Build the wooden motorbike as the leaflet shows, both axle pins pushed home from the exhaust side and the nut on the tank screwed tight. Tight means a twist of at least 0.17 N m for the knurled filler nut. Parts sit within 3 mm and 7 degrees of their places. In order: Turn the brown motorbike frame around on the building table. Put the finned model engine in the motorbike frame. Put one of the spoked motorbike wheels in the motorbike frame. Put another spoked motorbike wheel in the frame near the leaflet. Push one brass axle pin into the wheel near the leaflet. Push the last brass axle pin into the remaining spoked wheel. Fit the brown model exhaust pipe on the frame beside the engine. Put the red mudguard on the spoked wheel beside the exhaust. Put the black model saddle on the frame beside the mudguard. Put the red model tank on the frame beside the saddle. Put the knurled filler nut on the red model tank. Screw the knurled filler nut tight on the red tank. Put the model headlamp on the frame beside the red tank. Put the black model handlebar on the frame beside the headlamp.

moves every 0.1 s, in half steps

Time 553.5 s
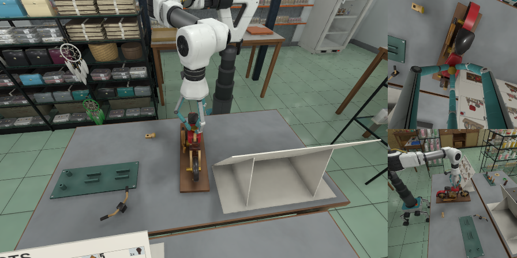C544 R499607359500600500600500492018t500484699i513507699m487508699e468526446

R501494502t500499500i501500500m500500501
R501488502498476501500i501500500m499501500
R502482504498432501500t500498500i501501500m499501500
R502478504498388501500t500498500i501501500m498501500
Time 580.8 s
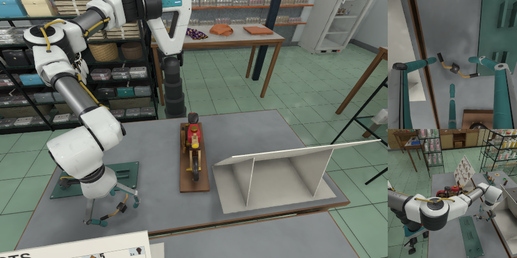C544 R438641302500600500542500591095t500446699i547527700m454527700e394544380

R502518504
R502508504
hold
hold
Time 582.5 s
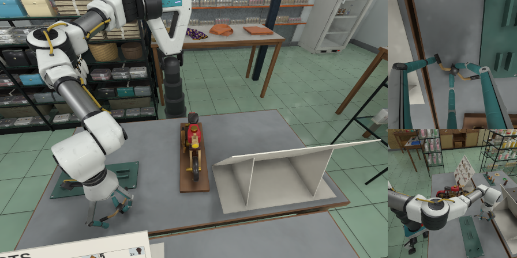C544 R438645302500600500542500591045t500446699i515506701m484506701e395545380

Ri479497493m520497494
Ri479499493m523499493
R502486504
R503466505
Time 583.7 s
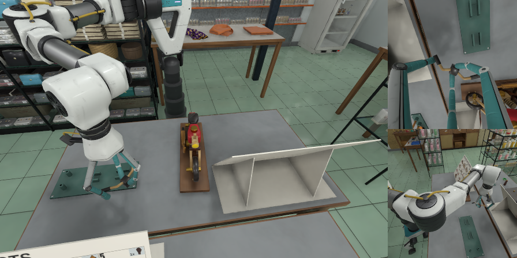C544 R448613309500600499555501584045t500446699i514506701m485508701e389530381

R605402580503558501500
R614416584500564500500e533464489
R619430590500568500500
R624442594500572500500
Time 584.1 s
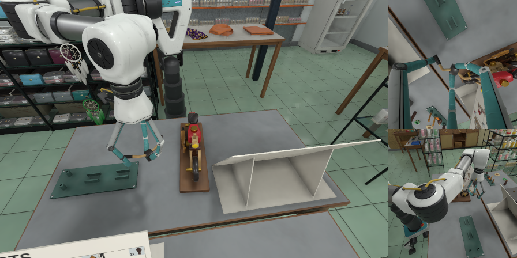C544 R468596324500600499582501557045t500446699i514506701m485508701e394524380

R628454597502572499500
R628466597502572499500e568478486
R617478591502564499500
R602486579502550499500
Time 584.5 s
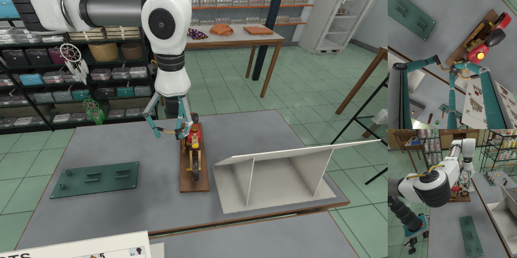C544 R486590337499600499597501525045t500446699i514506701m485508701e405520377

R575502559500534500500
R544520535
R521530518
hold
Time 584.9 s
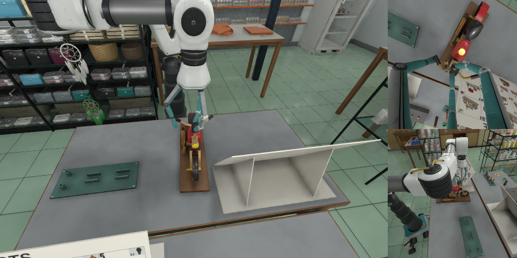C544 R498592347499600500600501506045t500446699i514506701m485508701e412520376

R500510504501500497500
hold
hold
R502496504500500500500
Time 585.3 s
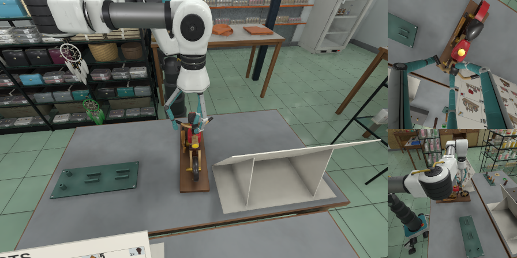C544 R498594347500600500600500506045t500446699i514506701m485508701e411522376

R502498504500502500500
R502500504501510502500
R500504504501518502500
R498506505
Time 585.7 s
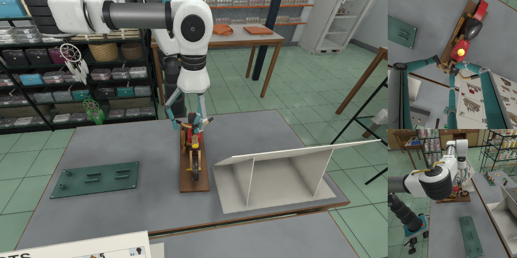C544 R498594347500600501600500501045t500446699i514506701m485508701e411522376

R500506504
R500506504
R499506503
R502506504
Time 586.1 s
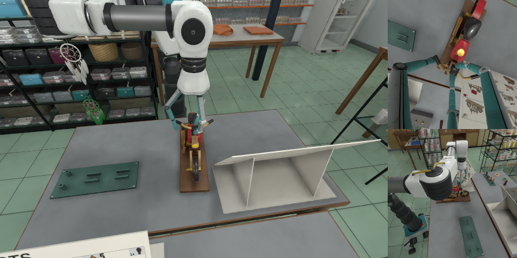C544 R498595347499600501600501498045t500446699i514506701m485508701e411522376

R501506502
hold
hold
R500500504
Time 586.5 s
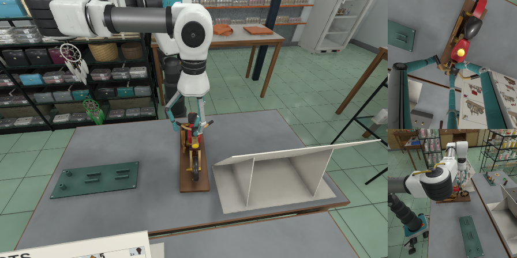C544 R498596347499600501600501498045t500446699i514506701m485508701e411523376

hold
hold
hold
R500508504
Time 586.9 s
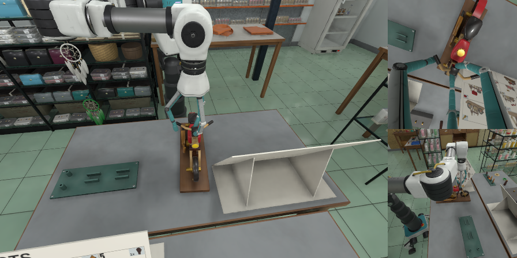C544 R498597347499600501600501498045t500446699i514506701m485508701e411523376

R500518504e502504499
R500524504
R502520504
hold
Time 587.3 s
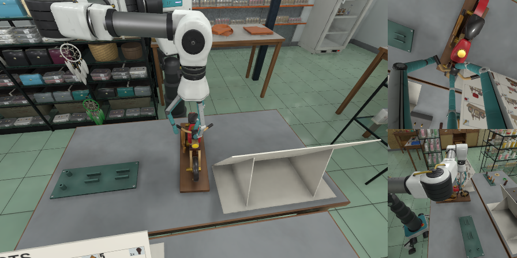C544 R498600347499600501600501498045t500446699i514506701m485508701e411523376

hold
hold
R500498504
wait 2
Rt500494500i512507500m488507500
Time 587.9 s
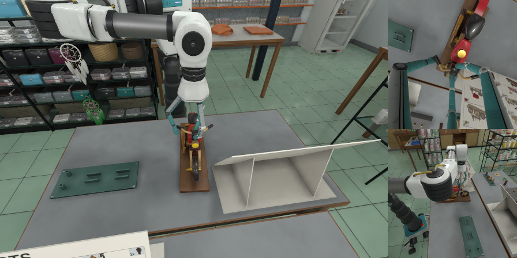C544 R498601347499600501600501498045t500446699i514506701m485508701e411524376

Ri511506499m489506499
Ri511506499m489506499
Ri506503500
Ri500501500m501500500
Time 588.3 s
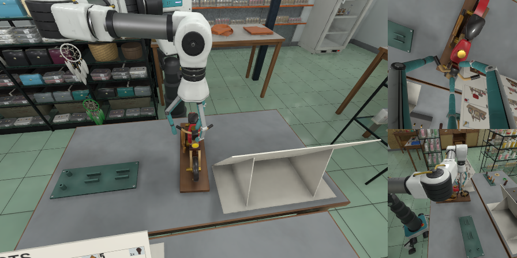C544 R498601347499600501600501498067t500440699i525513700m473515700e411524376

Ri498500500m503499500
hold
Rm502499500
Ri499500500
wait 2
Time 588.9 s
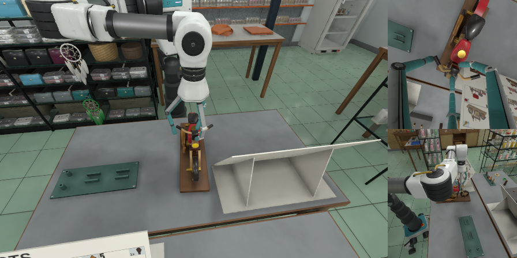C544 R498601347499600501600501498063t500440699i523513700m477513700e411524376

R501458502t500511500i519511500m481511500
R501418502t500505500i524514500m476514500
R503382501t500497500i524514500m476514500
R501372506t500491500i514508499m486508499e506446506
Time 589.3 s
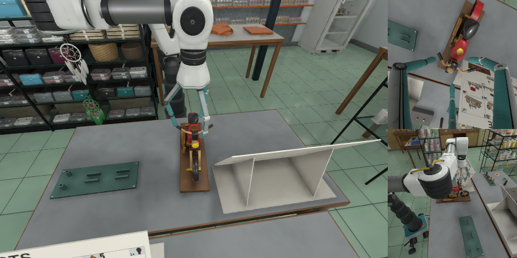C544 R498588347500600500600500498101t500442700i549528700m451528700e411520376

R502372504e507444508
R502378504m497502500e507444510
R502412504
hold
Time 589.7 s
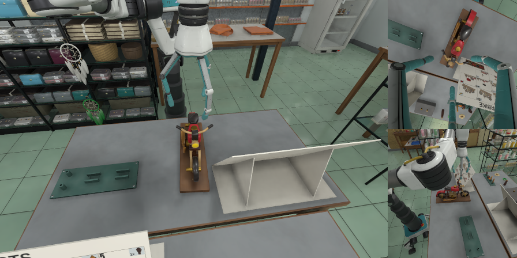C544 R498570347500600500600500498110t500439699i553530699m446531700e413511378

hold
hold
hold
hold
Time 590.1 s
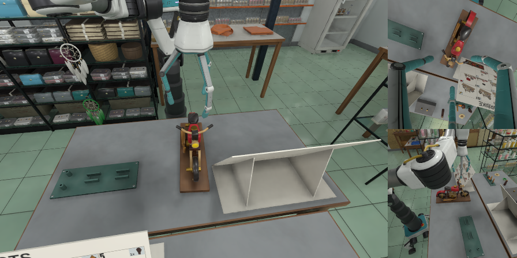C544 R498570347499600501600501498110t500439699i553531699m446531700e413510378

hold
hold
hold
hold
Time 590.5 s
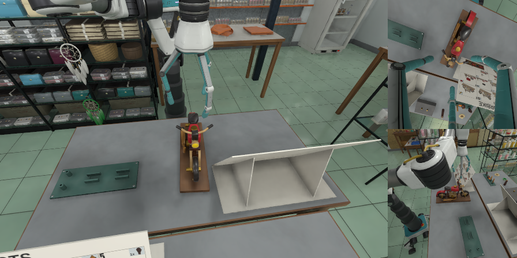C544 R498570347499600501600501498110t500439699i553531699m446531700e413510378

hold
hold
hold
hold
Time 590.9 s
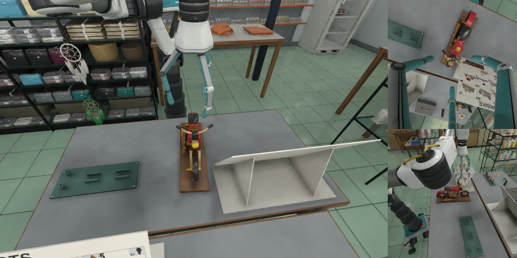C544 R498570347499600501600501498110t500439699i553531699m446531700e413510378

done
